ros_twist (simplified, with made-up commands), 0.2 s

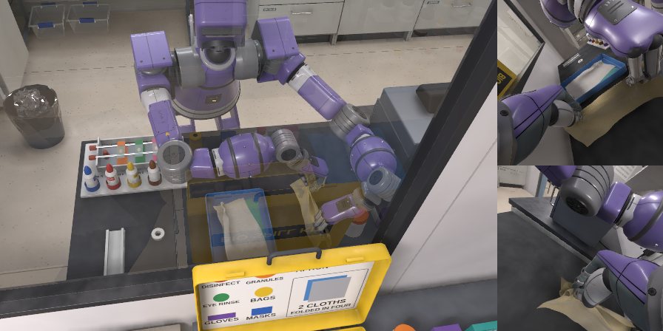R 425 208 116, 0 -1 -100, 13 99 -1, 0, tips 16 41 122, 24 51 126, 4 50 125, -12 47 122. L 584 208 114, 0 1 -100, 13 99 1, 0, tips 17 -64 118, 21 -75 125, 4 -68 124, -13 -69 122. Base. Camera 1152 -252 1169, -61 22 -76, 28 96 5

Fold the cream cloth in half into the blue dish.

right_twist: {linear: {x: 0.003, y: -0.016, z: -0.002}, angular: {x: 0.00, y: 0.00, z: 0.00}}
right_gripper: {position: 0.000}
right_thumb: {thumb_x: 0.000, thumb_y: 0.000, thumb_z: 0.000}
right_index: {index_x: 0.000, index_y: 0.000, index_z: 0.000}
right_middle: {middle_x: 0.000, middle_y: 0.000, middle_z: 0.000}
right_ring: {ring_x: 0.000, ring_y: 0.000, ring_z: 0.000}
left_twist: {linear: {x: 0.001, y: -0.019, z: 0.000}, angular: {x: 0.00, y: 0.00, z: 0.00}}
left_gripper: {position: 0.000}
left_thumb: {thumb_x: 0.000, thumb_y: 0.000, thumb_z: 0.000}
left_index: {index_x: 0.000, index_y: 0.000, index_z: 0.000}
left_middle: {middle_x: 0.000, middle_y: 0.000, middle_z: 0.000}
left_ring: {ring_x: 0.000, ring_y: 0.000, ring_z: 0.000}
cmd_vel: {linear: {x: 0.000, y: 0.000}, angular: {z: 0.00}}
